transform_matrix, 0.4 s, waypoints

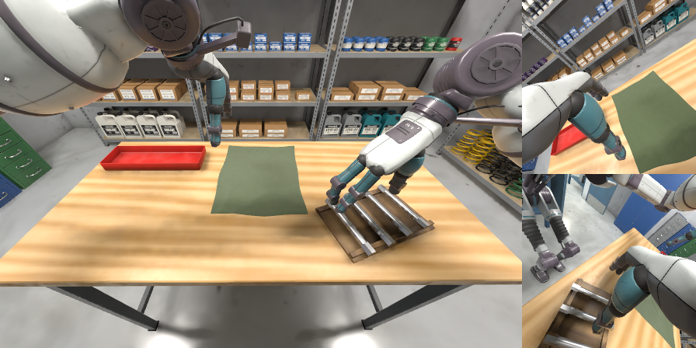R 524 -230 131, 0 -2 -100, -29 96 -2, 119, tips 21 -14 152, 30 130 154, 6 130 155. L 680 100 218, 0 0 -100, -100 0 0, 119, tips 22 14 152, 30 -130 154, 6 -130 154. Base. Head 0 42. Camera 263 0 429, 74 0 -67, 0 -100 0
right matrix: -0.958 -0.285 0.000 0.524 -0.285 0.958 -0.017 -0.230 0.005 -0.017 -1.000 0.131; gripper: 0.119; thumb: 0.021 -0.014 0.152; index: 0.030 0.130 0.154; middle: 0.006 0.130 0.155
left matrix: 0.000 -1.000 -0.001 0.680 -1.000 0.000 0.000 0.100 0.000 0.001 -1.000 0.218; gripper: 0.119; thumb: 0.022 0.014 0.152; index: 0.030 -0.130 0.154; middle: 0.006 -0.130 0.154
base: 0.000 0.000 0.000
head: 0.002 0.737

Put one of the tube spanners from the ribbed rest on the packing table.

right matrix: -0.936 -0.352 0.004 0.520 -0.352 0.936 -0.014 -0.222 0.001 -0.015 -1.000 0.133
left matrix: 0.000 -1.000 0.000 0.680 -1.000 0.000 0.000 0.100 0.000 0.000 -1.000 0.218
